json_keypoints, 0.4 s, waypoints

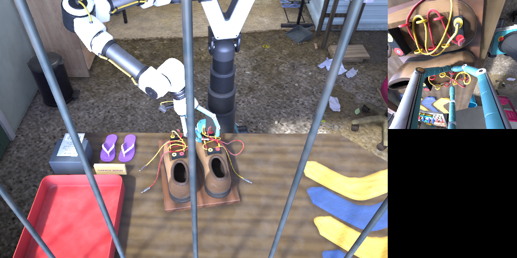R 458 -179 902, 14 30 -94, -78 62 8, 37, tips 0 -9 199, 5 3 199, -52 30 200. Base. Camera 1298 -304 1835, -69 8 -72, 14 99 -2
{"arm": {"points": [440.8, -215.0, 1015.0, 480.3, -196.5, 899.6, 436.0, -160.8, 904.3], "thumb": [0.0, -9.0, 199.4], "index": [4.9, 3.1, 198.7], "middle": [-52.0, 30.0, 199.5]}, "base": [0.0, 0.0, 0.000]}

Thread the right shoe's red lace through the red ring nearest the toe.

{"arm": {"points": [438.7, -220.5, 1013.8, 476.6, -200.6, 898.6, 435.5, -167.6, 902.9], "thumb": [0.0, -5.9, 198.4], "index": [-0.2, -2.3, 196.6], "middle": [-52.2, 30.0, 199.5]}, "base": [-0.1, 0.0, 0.000]}
